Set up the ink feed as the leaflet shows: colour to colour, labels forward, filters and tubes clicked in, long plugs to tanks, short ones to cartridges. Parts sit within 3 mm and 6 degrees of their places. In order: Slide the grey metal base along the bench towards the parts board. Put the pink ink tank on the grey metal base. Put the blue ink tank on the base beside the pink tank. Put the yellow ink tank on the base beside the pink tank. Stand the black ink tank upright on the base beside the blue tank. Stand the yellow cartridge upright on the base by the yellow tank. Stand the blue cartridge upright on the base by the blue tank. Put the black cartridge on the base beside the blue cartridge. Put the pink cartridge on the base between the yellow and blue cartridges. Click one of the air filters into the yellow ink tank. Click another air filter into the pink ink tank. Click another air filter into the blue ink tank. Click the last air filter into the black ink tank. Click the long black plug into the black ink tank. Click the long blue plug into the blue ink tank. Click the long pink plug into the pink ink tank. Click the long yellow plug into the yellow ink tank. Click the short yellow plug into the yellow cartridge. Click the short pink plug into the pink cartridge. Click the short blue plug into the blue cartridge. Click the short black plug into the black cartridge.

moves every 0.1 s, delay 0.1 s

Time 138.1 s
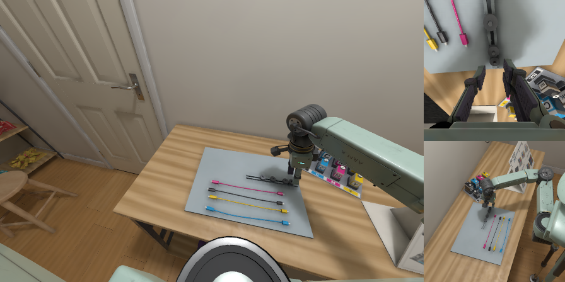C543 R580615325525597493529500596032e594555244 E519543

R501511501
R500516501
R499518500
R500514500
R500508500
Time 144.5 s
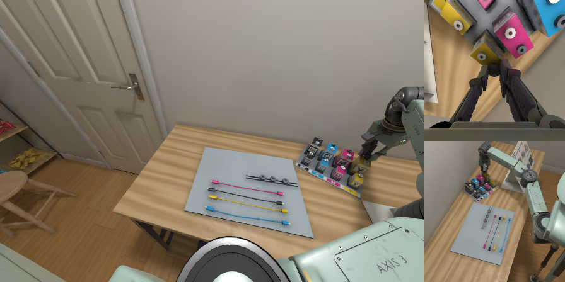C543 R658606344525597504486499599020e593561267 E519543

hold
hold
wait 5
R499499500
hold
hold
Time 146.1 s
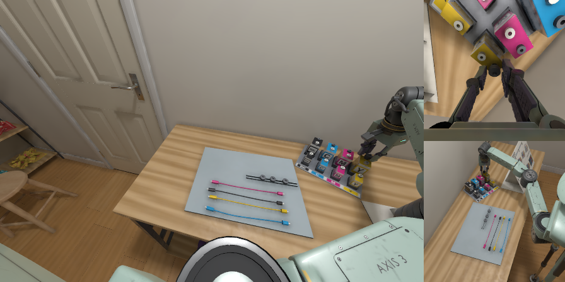C543 R658606344526597504486499599031e594561267 E519543

hold
R500496500
R500491500
R500486500
R500484500
R500485500
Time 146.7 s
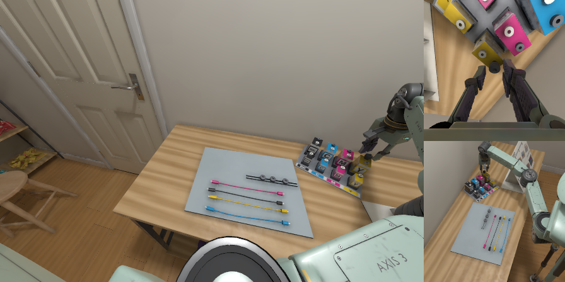C543 R658602344525597504486499599031e593559268 E519543

R500489500
hold
hold
R500500500
hold
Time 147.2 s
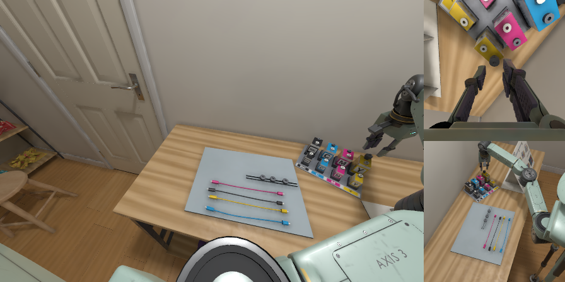C543 R658598344526597504486499599031e592558269 E519543

R498500499500500500503
R486500496500502500503
R472500494500504500500
R459499492500505500500
R450499490500506500500e504496469
R446499489499507501500
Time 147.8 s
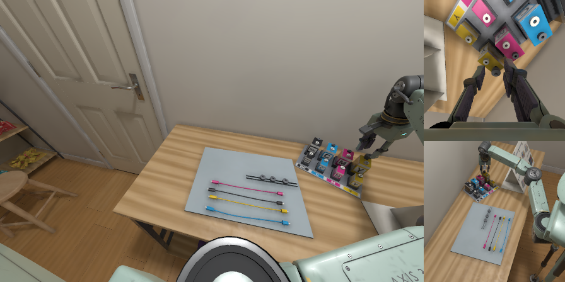C543 R645598341526596503492499600034e594556256 E519543

R446499488499507501500
R447500489500507501500
R446502488500507501500
R446507489500507502500
R446512489499507502500
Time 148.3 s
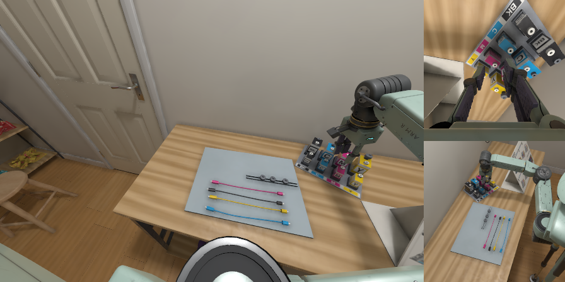C543 R618598335527596500504499600034e593553246 E519543

R448516489499507501500
R449517490499506501500
R450518490500506501500
R451518490500506501500
R456518491500505501500
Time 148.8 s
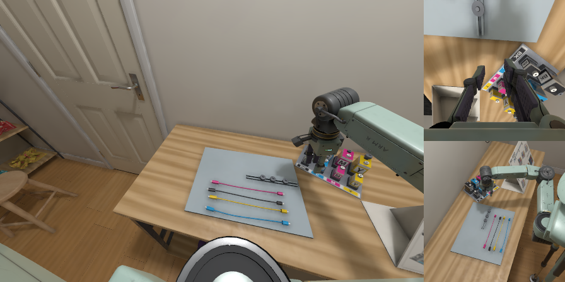C543 R591607330527596496515499599034e593553244 E519543

R461517493500504502500
R469516494
R478513496499501501500
R487508498
hold
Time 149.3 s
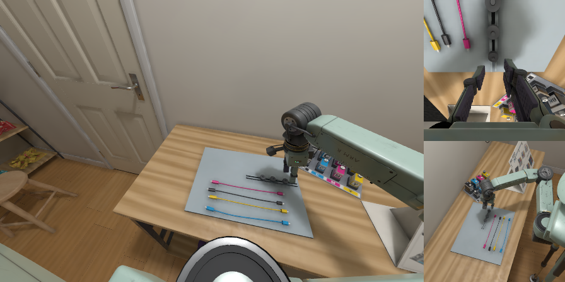C543 R574615326525597495520500598034e594554246 E519543

hold
hold
R500505500
R500511500
R500517500
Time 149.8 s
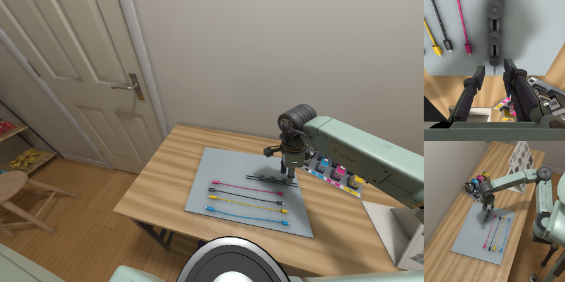C543 R574616326525597494520500598034e594555247 E519543

R500519500
R499514500
R500508500
hold
hold
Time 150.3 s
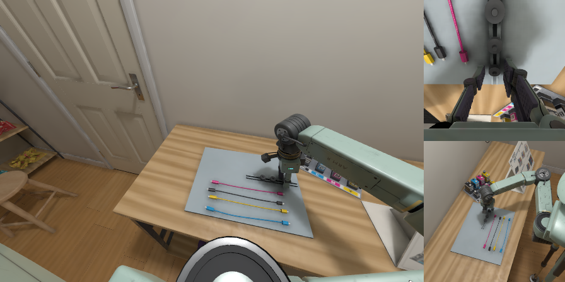C543 R574623326525597494520500598034e595557247 E519543

R500500500500501500479
hold
hold
hold
hold
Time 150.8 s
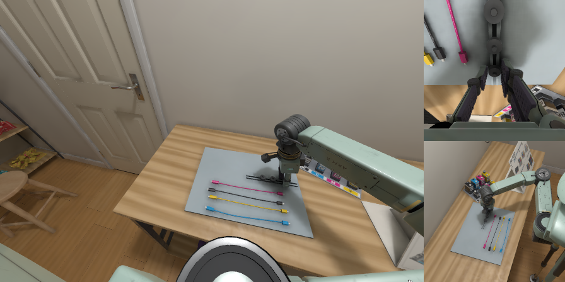C543 R574623326525597494521500598021e595557247 E519543

hold
hold
R500500500500500500490
hold
hold
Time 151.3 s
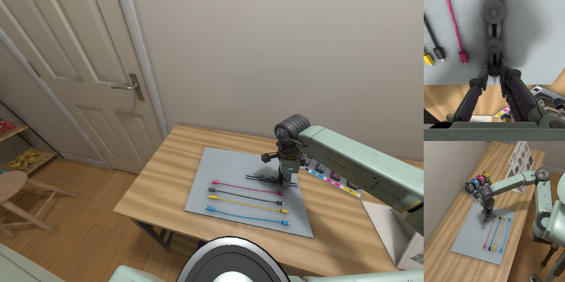C543 R574623326525597494521500598020e595557247 E519543

hold
hold
R501485500500499500500e499497498
R504471501
R512469504500498500500
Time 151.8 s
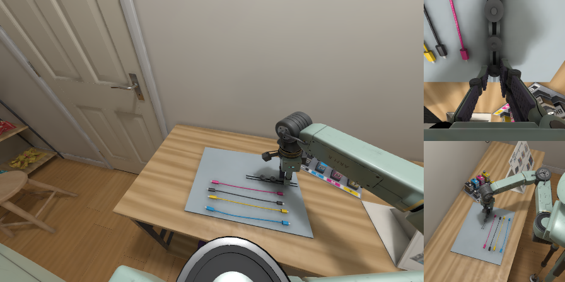C543 R574617326525597495520500598020e594555246 E519543

R522475508500495500500
R535482513500492500500
R546485517500490500500
R552487519500488500500
R553487519501488499500
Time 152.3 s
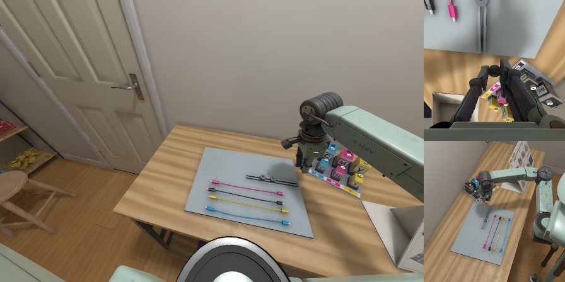C543 R593607333524597498506501600020e594554246 E519543

R553487519501488499500
R553488519501488499500
R553489520500488499500
R553490520501489498500
R552492520501490498500
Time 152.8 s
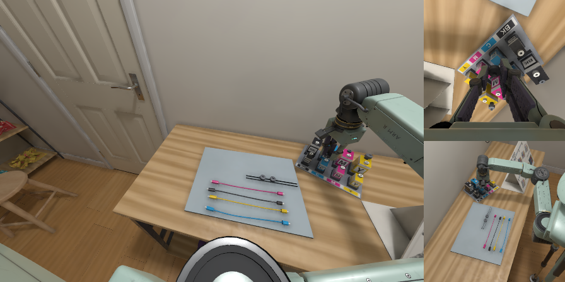C543 R621601343524597503485500599020e594556253 E519543

R552494519501490499500
R548497518500491499500
R543500516500493498500
R533504513501496498500
R525506509
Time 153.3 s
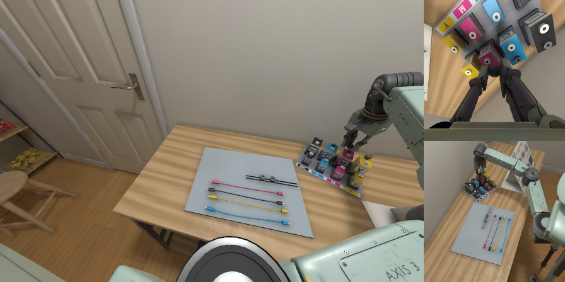C543 R644599352524597507472500596020e593558267 E519543

R514505505
hold
R500500501
hold
hold
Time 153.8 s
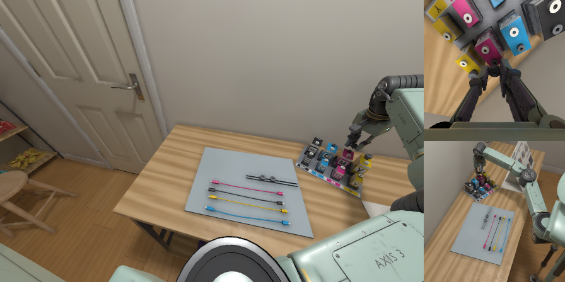C543 R647601353525597508472500596020e592559269 E519543

hold
R500503500
R500505500
R500507500
R500507500
R500506500
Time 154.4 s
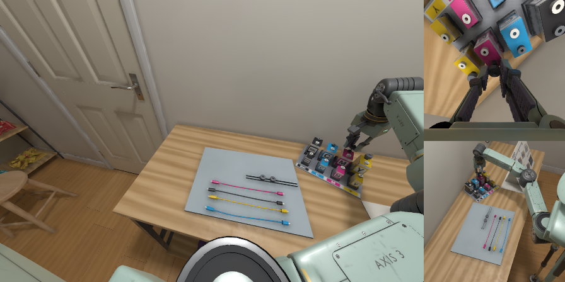C543 R647603353525597508472500596020e593560269 E519543

R501504500
R500504500
R500505500
hold
hold
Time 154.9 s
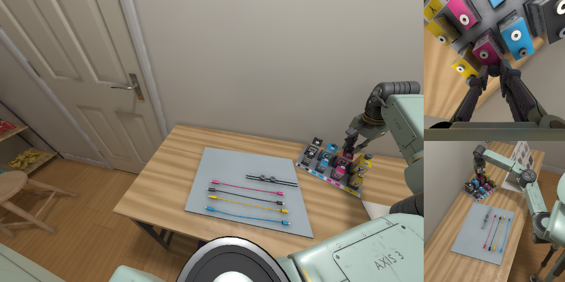C543 R647605353525597508472500596020e593561268 E519543

hold
R500504500
R501507500
R501510500
R501513500
hold
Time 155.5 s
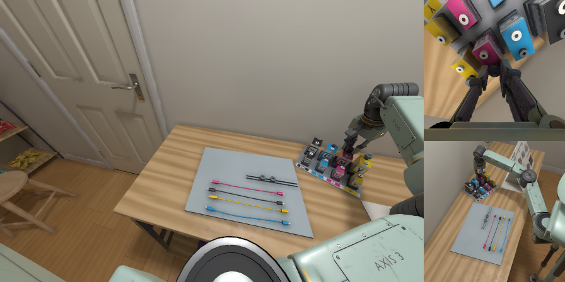C543 R648606353525596508472499596020e594562268 E519543

R501511500
R501507500
R500501500
R500498500
R500496500
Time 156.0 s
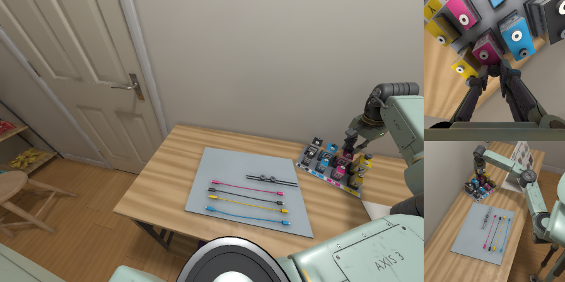C543 R647606353525597507472500596020e593561268 E519543

hold
hold
R500499500
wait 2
R500501500
R500503500500500499511
R500503500
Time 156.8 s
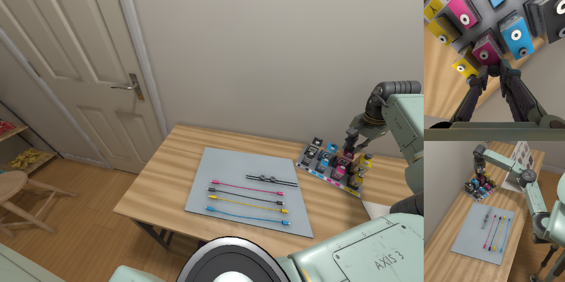C543 R648605353525597508472500596020e593561268 E519543

hold
hold
R500500500
R500496500
R500491500
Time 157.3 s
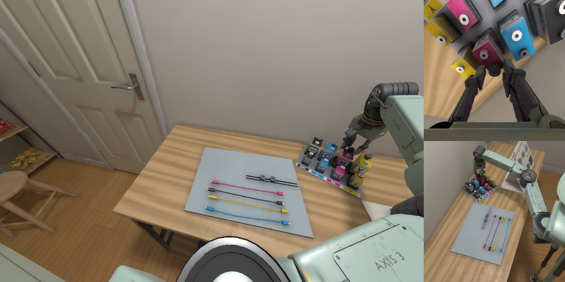C543 R648606353525596507472500596031e593561268 E519543

R500486500
R500484500
R500486500
R500489500
hold
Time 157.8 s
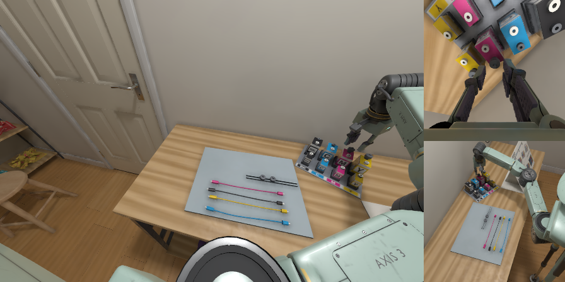C543 R648599353525596508472500596031e592558269 E519543

hold
hold
hold
hold
R485499496500502500503
R469499492500505500503
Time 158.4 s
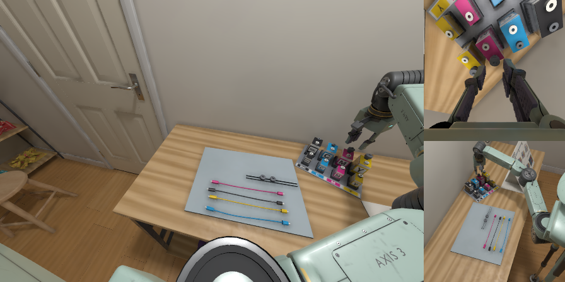C543 R647598353525596507472500596031e592557268 E519543

R457498487500508500500
R451499485500510501500
R447500484500510501500e502495476
R446500484499510501500e501496481
R446500484499510501500
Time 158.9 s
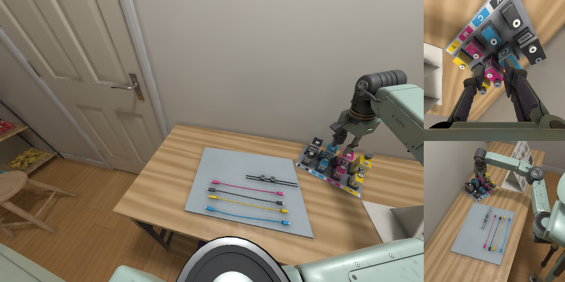C543 R623597346527596504486499599034e594554255 E519543

R445501485500510501500
R447506485500510501500
R447512484499510501500
R447516485499509501500
R448518485499509501500
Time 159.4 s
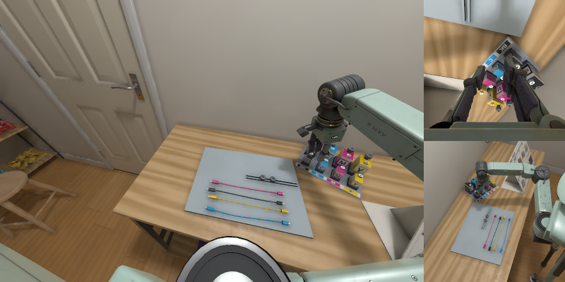C543 R595601338527596499504500600034e593551250 E519543

R450518485500509501500
R450519485500508501500
R454518487499507501500
R460517489499506501500
R468516492500504501500
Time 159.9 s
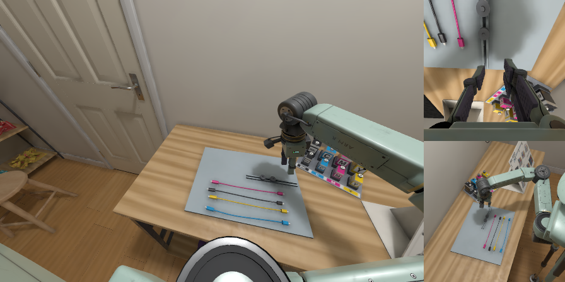C543 R570610331527596495517500598034e593551253 E519543

R477513494500503501500
R488507496
hold
R499500500
R500500500
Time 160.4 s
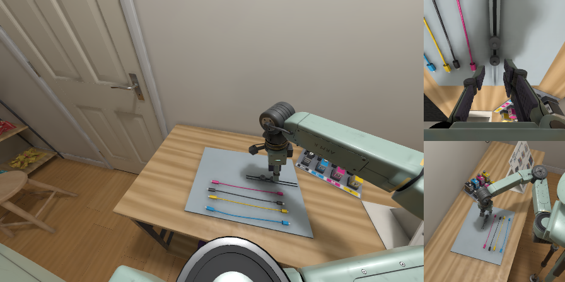C543 R562614329526596494521500598034e593551255 E519543

R500501500
R501506500
R501511500
R501516500
R500518500
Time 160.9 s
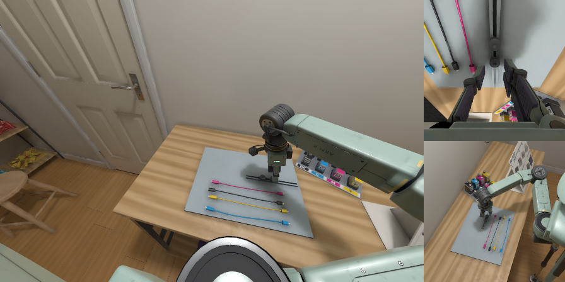C543 R562618329526596494521500598034e593553255 E519543

R500514500
R500508500
hold
hold
R500500500500500500479
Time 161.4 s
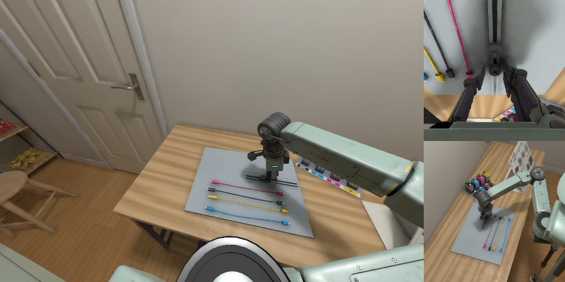C543 R562623329526596494521500598034e594555255 E519543

hold
hold
hold
hold
hold
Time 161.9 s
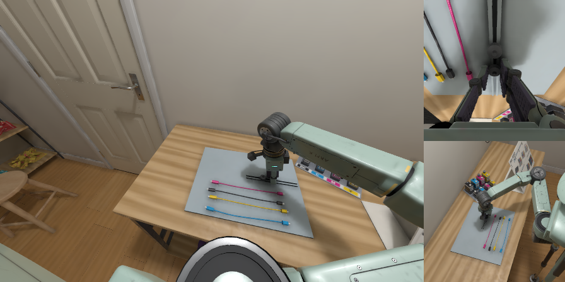C543 R562623329526596494521500598021e594555255 E519543

hold
R500500500500500500490
hold
hold
hold
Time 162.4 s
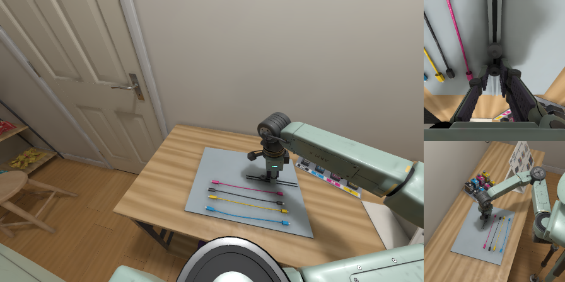C543 R562623329526596494521500598020e594555255 E519543

hold
R501485501500499500500
R504471502500498500500
R513468505500496500500
R523475510500492500500
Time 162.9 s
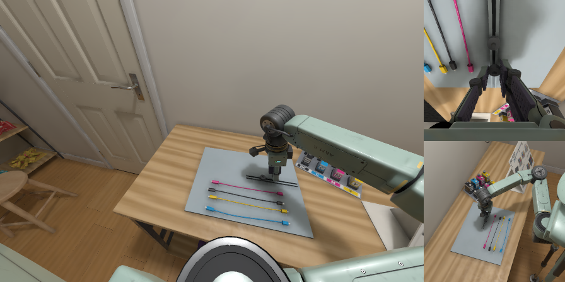C543 R565614330526596495518500598020e593551254 E519543

R536482517500487500500
R546485522500483500500
R552487524500482499500
R553488524501481499500
R553488524501481499500
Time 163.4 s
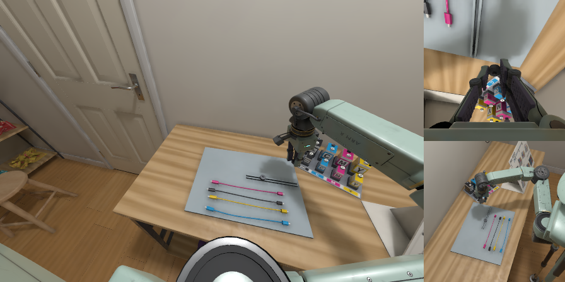C543 R588606340525597502489501599020e594554251 E519543

R553487524501481499500
R553488524501482499500
R552490524501483499500
R553492524501484499500
R552495524501485499500
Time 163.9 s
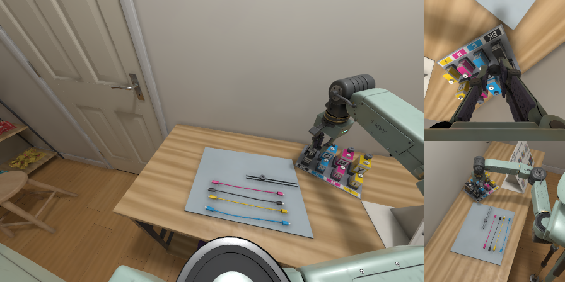C543 R615600352523597510459500591020e594557257 E519543

R549497523501487498500
R543500520501489498500
R534503516500493498500
R525506512
R513505508501499499500
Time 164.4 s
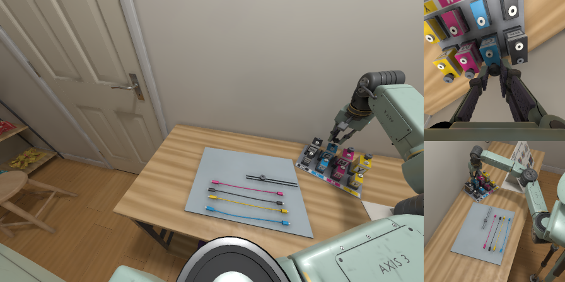C543 R635600361521597514445500583020e592560270 E519543

R505502503
hold
hold
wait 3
R500500501
hold
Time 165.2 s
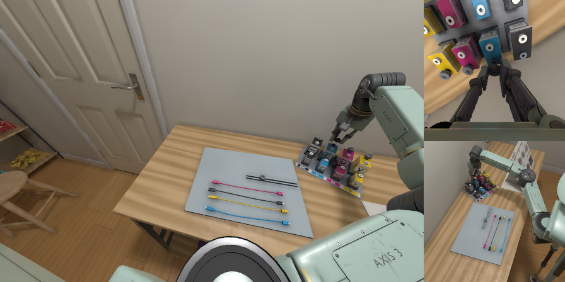C543 R637601362522596515444500583020e592560270 E519543

hold
hold
R500503500
R500506500
R500507500
R500506500
